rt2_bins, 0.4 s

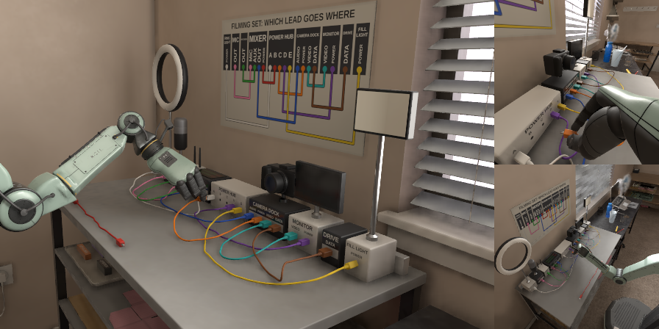R 738 90 868, 51 14 -85, 26 -97 -1, 0, tips 20 43 148, 21 69 150, 8 54 76, -14 51 68. Base. Camera 332 -1006 1217, 44 87 -22, 89 -45 3

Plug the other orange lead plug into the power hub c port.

0 158 129 114 126 128 90 254 128 128 128 128 128 128 128 128 128 128 128 128 128 128 128
